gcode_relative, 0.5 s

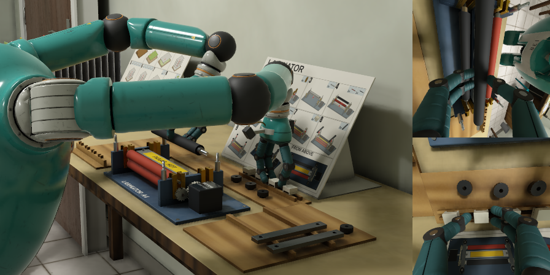R 612 -148 835, 1 0 -100, 0 100 0, 34, tips 0 -26 146, 12 25 147, -12 24 146. L 446 17 921, -50 1 -87, -87 -1 50, 18, tips 0 17 145, 12 -18 146, -12 -18 146. Base. Camera -274 -1378 1308, 48 84 -24, 87 -50 0

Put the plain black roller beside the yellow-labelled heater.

T1 G91 G1 X0.0 Y0.0 Z0.0 A0.0 B0.0 C0.0 S34.0
T2 G91 G1 X-0.4 Y-1.3 Z-14.6 A-0.2 B0.4 C-0.5 S3.5
